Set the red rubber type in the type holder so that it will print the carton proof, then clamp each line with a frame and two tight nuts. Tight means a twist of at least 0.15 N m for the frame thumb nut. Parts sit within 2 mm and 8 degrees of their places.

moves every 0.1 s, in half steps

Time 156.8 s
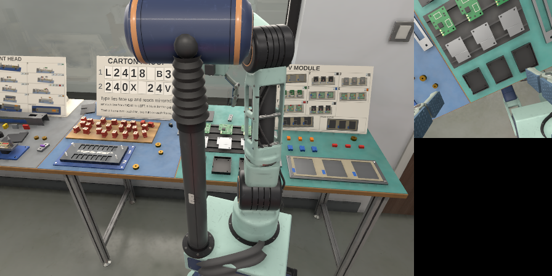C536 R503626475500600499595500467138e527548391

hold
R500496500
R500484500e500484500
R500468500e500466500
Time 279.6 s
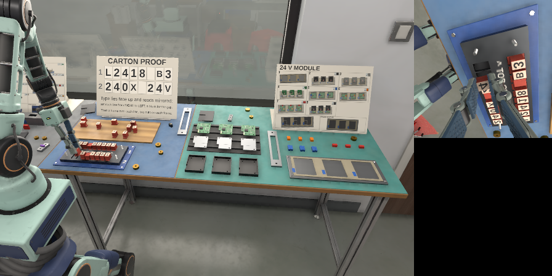C536 R362672471522596483514514598020e374535436

R500518500
R498510502
R498506504
R495502505504500502500
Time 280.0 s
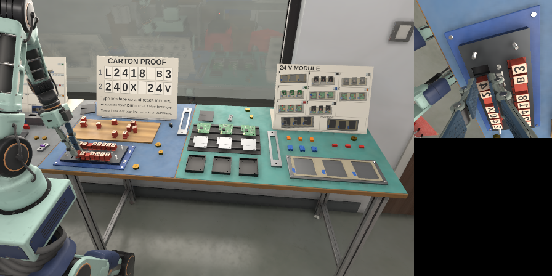C536 R361675472522596484514513598020e374537438

R497500506505500507500
R500502502512500516500
R504504498517500524500
R507504495521500527500
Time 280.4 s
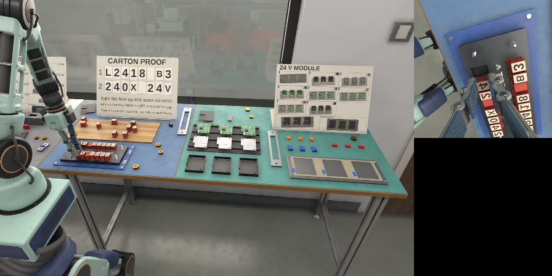C536 R362675471511599491513507599020e378534433

R509506495517500524500
R504504496511500513500
R502502498504500504500
hold
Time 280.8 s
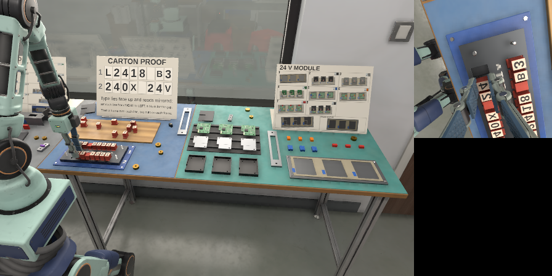C536 R363676471500600500513500599020e382531427

hold
R500500500500500500511
hold
hold
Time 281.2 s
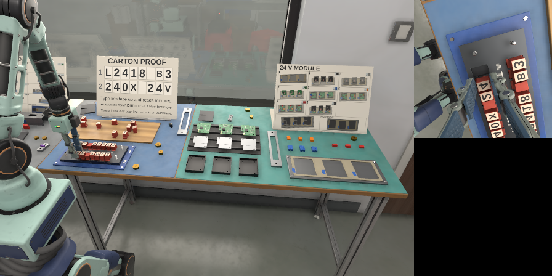C536 R363676471500600500513500599031e382531427

hold
R502496500
R502480500
R502464500
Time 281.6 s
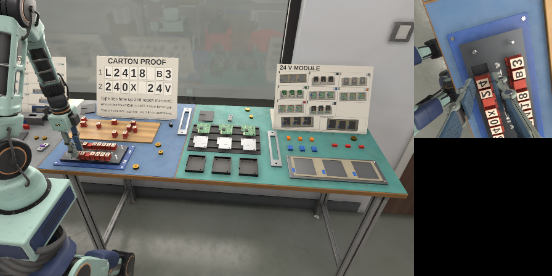C536 R363673471500600500513500599031e382531426

R504462504
R512470518
R528486539
R543500559
